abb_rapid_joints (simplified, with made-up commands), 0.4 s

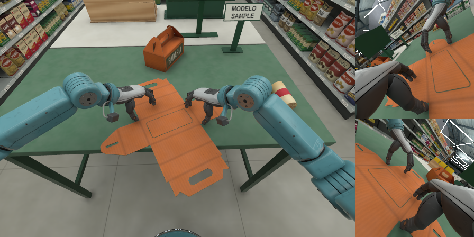R joints 47 27 -40 106 45 -66 9, 545 -65 21, 6 19 -98, 76 63 17, 71, tips 16 4 124, 21 90 126, 4 90 125. L joints 59 43 -56 105 56 -51 15, 558 121 22, 7 -18 -98, -77 61 -17, 69, tips 13 -5 124, 21 -89 126, 4 -90 125. Torso joints 221. Base. Head 0 53. Camera 179 0 466, 61 0 -79, 0 -100 0
T_ROB_R: MoveAbsJ [46.8,26.7,-40.2,105.7,44.6,-66.1,8.8], v10, fine, tool0;
T_ROB_R: g_MoveTo 70.7;
T_ROB_R: Set_thumb [15.7,3.9,124.2];
T_ROB_R: Set_index [21.1,89.6,125.6];
T_ROB_R: Set_middle [4.2,89.7,125.3];
T_ROB_L: MoveAbsJ [58.7,43.4,-56.5,104.7,56.1,-50.9,14.5], v10, fine, tool0;
T_ROB_L: g_MoveTo 69.4;
T_ROB_L: Set_thumb [13.5,-5.0,124.3];
T_ROB_L: Set_index [21.0,-89.2,125.5];
T_ROB_L: Set_middle [4.2,-89.6,125.3];
Set_torso [220.8];
Set_base [0.0,0.0,0.0];
Set_head [0.1,52.6];

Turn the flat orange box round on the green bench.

T_ROB_R: MoveAbsJ [48.3,25.8,-39.7,101.8,44.3,-65.1,8.3], v50, fine, tool0;
T_ROB_R: g_MoveTo 69.7;
T_ROB_R: Set_thumb [13.7,4.9,125.2];
T_ROB_R: Set_index [21.1,89.2,125.6];
T_ROB_R: Set_middle [4.1,89.9,125.3];
T_ROB_L: MoveAbsJ [55.4,46.7,-57.2,114.2,55.9,-51.2,14.7], v150, fine, tool0;
T_ROB_L: g_MoveTo 71.3;
T_ROB_L: Set_thumb [15.6,-3.0,124.3];
T_ROB_L: Set_index [21.0,-89.2,125.0];
T_ROB_L: Set_middle [4.2,-89.9,125.3];
